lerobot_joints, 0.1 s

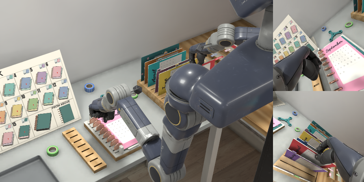R joints 65 73 -100 106 42 -60 52, 507 -248 1003, 0 0 -100, 100 -1 0, 0, tips 15 40 124, 23 52 126, 6 52 125, -10 42 56, -22 41 51. L joints -2 15 -1 90 -1 -68 2, 537 176 906, 0 0 -100, -100 1 0, 0, tips 21 -44 80, 17 -48 125, 6 -44 75, -10 -40 66, -22 -38 60. Torso joints 693. Base. Camera -526 851 2049, 62 -48 -62, -59 -81 3
{"right_j1.pos": 65.2, "right_j2.pos": 73.0, "right_j3.pos": -99.9, "right_j4.pos": 105.8, "right_j5.pos": 42.3, "right_j6.pos": -59.7, "right_j7.pos": 52.3, "right_grip.pos": 0, "right_thumb_x.pos": 14.9, "right_thumb_y.pos": 40.4, "right_thumb_z.pos": 123.9, "right_index_x.pos": 23.3, "right_index_y.pos": 52.0, "right_index_z.pos": 125.6, "right_middle_x.pos": 6.2, "right_middle_y.pos": 52.3, "right_middle_z.pos": 125.0, "right_ring_x.pos": -10.0, "right_ring_y.pos": 41.8, "right_ring_z.pos": 56.2, "right_little_x.pos": -21.8, "right_little_y.pos": 41.5, "right_little_z.pos": 50.9, "left_j1.pos": -1.9, "left_j2.pos": 14.7, "left_j3.pos": -1.2, "left_j4.pos": 90.2, "left_j5.pos": -1.2, "left_j6.pos": -67.9, "left_j7.pos": 2.5, "left_grip.pos": 0, "left_thumb_x.pos": 20.9, "left_thumb_y.pos": -44.0, "left_thumb_z.pos": 80.2, "left_index_x.pos": 17.5, "left_index_y.pos": -48.1, "left_index_z.pos": 124.7, "left_middle_x.pos": 6.1, "left_middle_y.pos": -43.8, "left_middle_z.pos": 74.5, "left_ring_x.pos": -10.1, "left_ring_y.pos": -40.4, "left_ring_z.pos": 66.3, "left_little_x.pos": -22.2, "left_little_y.pos": -38.5, "left_little_z.pos": 59.9, "t1.pos": 692.6, "forward.pos": 0.0, "left.pos": 0.0, "turn_left.pos": 0.0}

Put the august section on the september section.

{"right_j1.pos": 63.9, "right_j2.pos": 79.8, "right_j3.pos": -93.2, "right_j4.pos": 109.1, "right_j5.pos": 50.9, "right_j6.pos": -65.2, "right_j7.pos": 52.1, "right_grip.pos": 0, "right_thumb_x.pos": 17.1, "right_thumb_y.pos": 59.2, "right_thumb_z.pos": 116.4, "right_index_x.pos": 21.1, "right_index_y.pos": 42.4, "right_index_z.pos": 121.7, "right_middle_x.pos": 5.3, "right_middle_y.pos": 44.3, "right_middle_z.pos": 120.9, "right_ring_x.pos": -10.6, "right_ring_y.pos": 42.2, "right_ring_z.pos": 55.7, "right_little_x.pos": -21.5, "right_little_y.pos": 41.5, "right_little_z.pos": 50.8, "left_j1.pos": -1.9, "left_j2.pos": 14.7, "left_j3.pos": -1.2, "left_j4.pos": 90.4, "left_j5.pos": -1.2, "left_j6.pos": -68.0, "left_j7.pos": 2.5, "left_grip.pos": 0, "left_thumb_x.pos": 20.9, "left_thumb_y.pos": -44.1, "left_thumb_z.pos": 79.9, "left_index_x.pos": 16.8, "left_index_y.pos": -48.8, "left_index_z.pos": 124.9, "left_middle_x.pos": 6.1, "left_middle_y.pos": -43.6, "left_middle_z.pos": 74.8, "left_ring_x.pos": -10.3, "left_ring_y.pos": -40.7, "left_ring_z.pos": 66.4, "left_little_x.pos": -21.8, "left_little_y.pos": -39.3, "left_little_z.pos": 59.7, "t1.pos": 692.7, "forward.pos": 0.1, "left.pos": 0.1, "turn_left.pos": 0.0}
